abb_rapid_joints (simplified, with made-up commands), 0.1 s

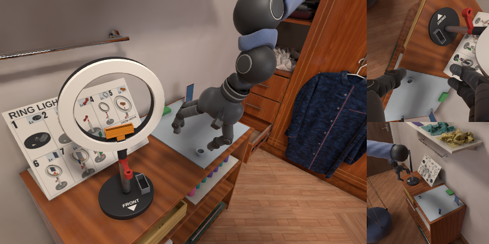R joints 90 39 -125 132 -53 -47 138, 586 -148 252, 42 9 -90, 75 52 41, 86, tips 0 -55 177, 15 53 178, -15 53 179. Torso joints 899. Base. Camera 253 205 617, 62 -55 -56, -63 -77 7
MoveAbsJ [89.7,39.1,-125.1,131.5,-52.6,-47.4,138.4], v10, fine, tool0;
g_MoveTo 85.9;
Set_thumb [0.0,-55.0,176.5];
Set_index [15.2,53.4,178.4];
Set_middle [-15.2,53.5,178.5];
Set_torso [899.1];
Set_base [0.0,0.0,0.0];

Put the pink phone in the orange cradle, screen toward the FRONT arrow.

MoveAbsJ [87.6,47.2,-123.9,130.0,-44.0,-46.1,133.4], v400, fine, tool0;
g_MoveTo 86.0;
Set_thumb [0.0,-55.3,176.6];
Set_index [15.2,53.7,178.4];
Set_middle [-15.2,53.8,178.6];
Set_torso [903.3];
Set_base [0.1,-0.1,0.0];
